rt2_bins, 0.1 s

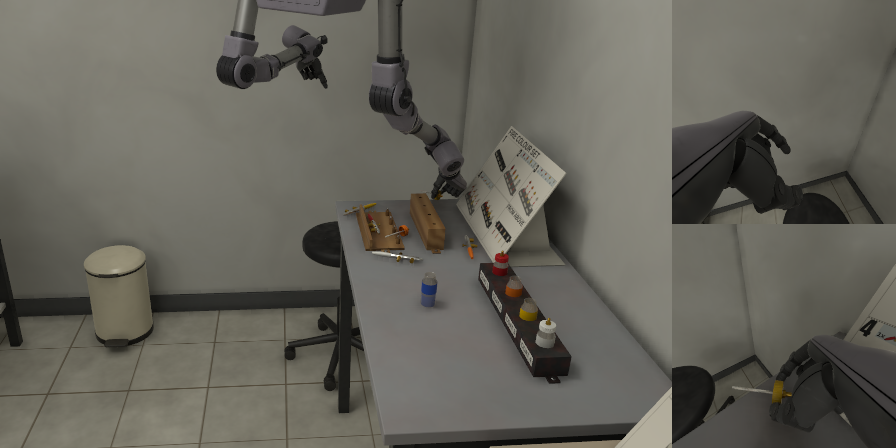R 392 -196 37, 3 50 -87, 98 -20 -8, 14, tips 14 26 124, 22 66 125, 5 44 65, -12 41 57, -27 39 53. L 388 301 320, 36 -30 -88, -64 -77 0, 28, tips 15 -17 125, 23 -76 126, 5 -43 74, -11 -40 66, -27 -38 59. Base. Camera -1324 -1209 826, 70 59 -42, 65 -76 1

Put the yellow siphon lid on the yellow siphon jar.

0 120 117 135 118 130 125 254 128 128 128 128 128 128 128 128 128 128 128 128 128 128 128 128 128 128 128 128 128 181 128 128 128 128 128 128 128 128 128 128 128 128 128 128 128 128 128 128
